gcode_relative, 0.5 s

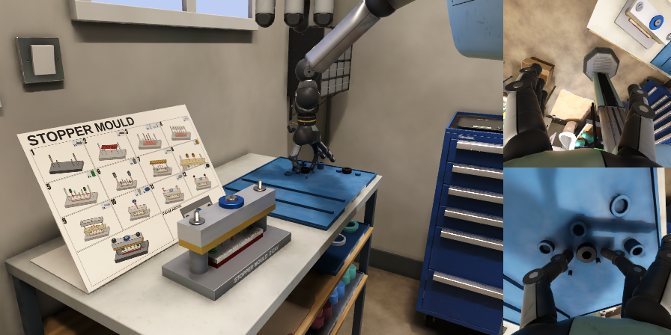R 363 -583 27, -3 -2 -100, -73 -69 4, 42, tips 0 -31 145, 23 103 129, 0 29 147, -23 103 129. L 372 239 446, 0 0 -100, 0 -100 0, 126, tips 0 76 145, 23 -74 147, 0 -74 147, -23 -74 147. Base. Camera 355 640 418, 15 -94 -31, -99 -15 1

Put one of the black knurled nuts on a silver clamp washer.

T1 G91 G1 X0.0 Y0.0 Z0.0 A0.0 B0.0 C0.0 S26.7
T1 M100 (thumb) 0.0 6.5 0.1
T1 M100 (middle) 0.0 -8.4 -0.1
